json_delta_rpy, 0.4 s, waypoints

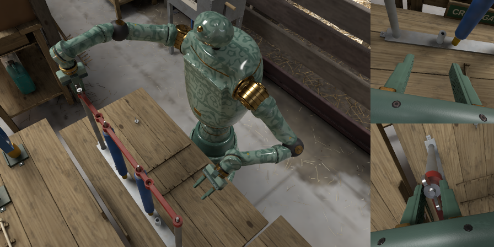R 614 -277 501, -1 -1 -100, -100 6 1, 23. L 408 333 226, 78 -7 -62, -10 -100 0, 54. Base. Camera 779 697 1443, -36 -46 -81, -79 61 1

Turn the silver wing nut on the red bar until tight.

{"right": {"position": {"x": -0.7, "y": -0.1, "z": 0.4}, "rotation": {"roll": 0.0, "pitch": 0.0, "yaw": -3.1}, "grip": 0.00}, "left": {"position": {"x": -0.7, "y": -0.1, "z": 0.3}}, "base": {"forward": -0.2, "left": 0.0, "turn_left": 0.0}}
